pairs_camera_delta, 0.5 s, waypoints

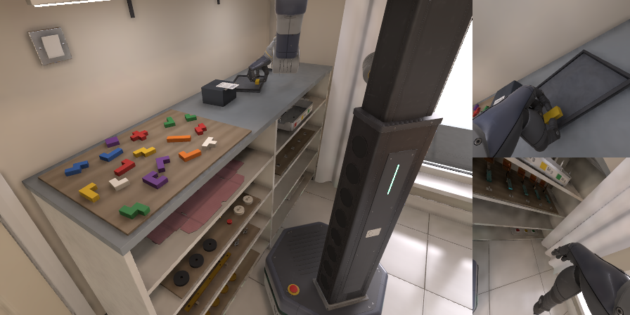R 659 1 1208, 4 83 55, -22 -53 82, 96, tips 15 -12 123, 21 106 124, 4 106 125, -13 107 122, -28 104 102. L 102 -360 1284, 3 83 56, 97 10 -20, 6, tips 18 -31 107, 19 -61 108, 6 -45 62, -10 -43 56, -22 -42 51. Base. Camera 1327, -4 -83 -56

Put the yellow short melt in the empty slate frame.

R: position x=+0 y=+0 z=+0 rotation rx=+0.1 ry=+0.0 rz=+0.0 thumb thumb_x=+0 thumb_y=+0 thumb_z=+0 | L: position x=+0 y=+7 z=+4 rotation rx=+0.1 ry=+0.0 rz=-0.1 grip=-6 thumb thumb_x=+0 thumb_y=-5 thumb_z=-3 index index_x=+1 index_y=+9 index_z=-5 middle middle_x=+0 middle_y=+0 middle_z=+0 ring ring_x=+0 ring_y=+0 ring_z=+0 little little_x=+0 little_y=+0 little_z=+0 | base forward=+0 left=+0 turn_left=+0.0
